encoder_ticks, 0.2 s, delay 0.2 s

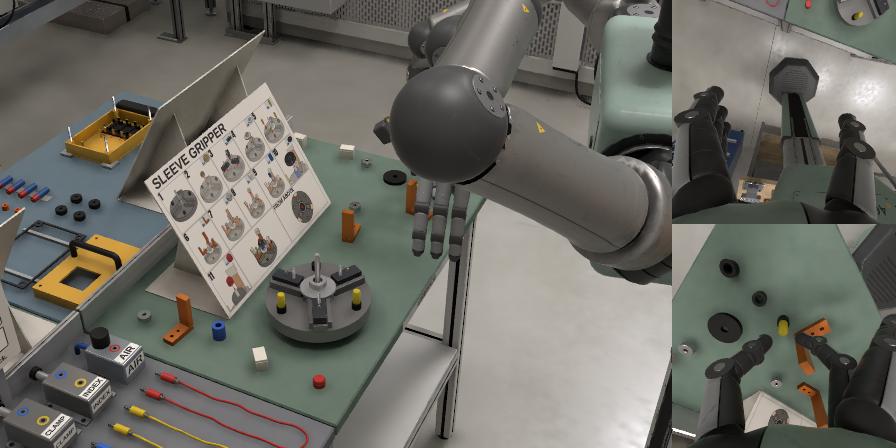R joints 92 73 -122 89 -60 1 -24, 440 -530 70, -1 0 -100, -64 77 1, 26, tips 0 -23 145, 23 102 129, 0 21 147, -23 103 129. L joints 134 38 -87 140 -81 45 -74, 311 129 439, 0 0 -100, 0 -100 0, 126, tips 0 76 145, 23 -74 147, 0 -74 147, -23 -74 147. Torso joints 872. Base. Camera 212 1094 1119, 20 -78 -59, -97 -24 -1
3095,2881,655,3060,1368,2062,1777,26,0,-23,145,23,102,129,0,21,147,-23,103,129,3569,2485,1056,3641,1132,2556,1212,126,0,76,145,23,-74,147,0,-74,147,-23,-74,147,872,0,0,2048

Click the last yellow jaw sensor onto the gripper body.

3078,2870,654,3046,1385,2064,1776,26,0,-23,145,23,102,130,0,21,147,-23,103,129,3568,2485,1056,3641,1132,2555,1211,126,0,76,145,23,-74,147,0,-74,147,-23,-74,147,872,0,0,2048
